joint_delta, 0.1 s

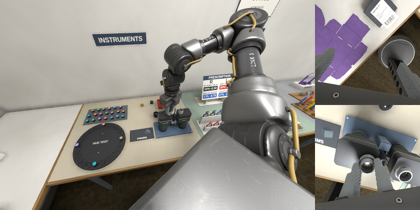R joints 131 53 -130 136 -69 12 165, 382 -352 1037, 0 0 -100, 3 -100 0, 24. L joints -3 142 2 102 -73 50 112, 371 529 1269, 0 0 -100, 0 -100 0, 110. Torso joints 765. Base. Head -39 44. Camera 114 -51 1464, 56 -45 -69, -63 -78 0

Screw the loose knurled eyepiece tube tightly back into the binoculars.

R498498500497500502502476 L499500500499500500500500 B500500500
